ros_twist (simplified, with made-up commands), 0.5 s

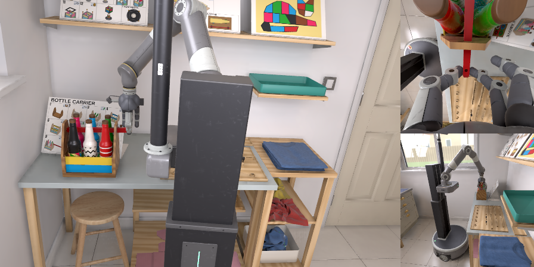R 452 357 223, 3 1 -100, 99 12 3, 9, tips 0 -20 176, 30 60 178, 0 12 178, -30 60 178. Base. Camera -971 51 814, 92 -2 -38, 1 -100 9

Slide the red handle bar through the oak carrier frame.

twist: {linear: {x: -0.006, y: 0.042, z: -0.001}, angular: {x: 0.00, y: 0.00, z: 0.00}}
gripper: {position: 0.000}
thumb: {thumb_x: 0.000, thumb_y: 0.000, thumb_z: 0.000}
index: {index_x: 0.000, index_y: 0.000, index_z: 0.000}
middle: {middle_x: 0.000, middle_y: 0.000, middle_z: 0.000}
ring: {ring_x: 0.000, ring_y: 0.000, ring_z: 0.000}
cmd_vel: {linear: {x: 0.000, y: 0.000}, angular: {z: 0.000}}
